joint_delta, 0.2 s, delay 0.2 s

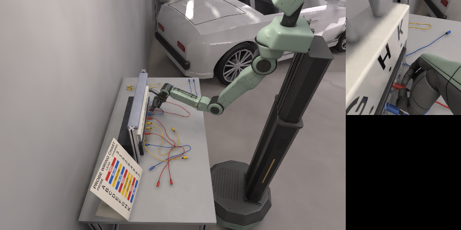R joints 8 23 78 -10 -74 83, 744 -99 865, 38 40 -83, 21 -92 -34, 2, tips 22 39 130, 25 67 131, 8 54 76, -14 52 67. Torso joints 702. Base. Camera 274 1068 1977, 19 -71 -68, -97 -24 -1

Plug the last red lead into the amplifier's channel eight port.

R500480591509416476504t500499499i499504499m500499506r500498505
